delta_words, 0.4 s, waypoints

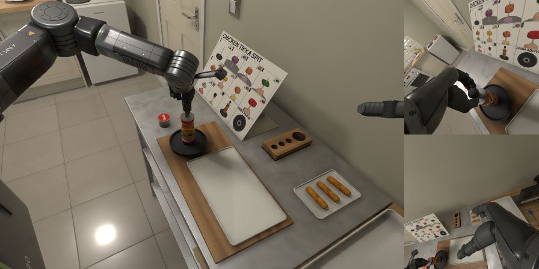R 239 171 206, -26 57 78, 95 29 10, 96, tips 15 -12 123, 21 106 124, 4 106 125, -13 107 122, -28 104 102. L -41 483 626, 0 100 0, 11 0 -99, 24, tips 15 -28 124, 24 -67 126, 6 -67 125, -10 -40 61, -21 -40 55. Camera 675, 1 70 72, 100 -2 0

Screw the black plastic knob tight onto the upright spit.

R away 1 tipaway 0 L right 0 cw 49 close 15t501488497i500506498m500505498r500499496l500499497
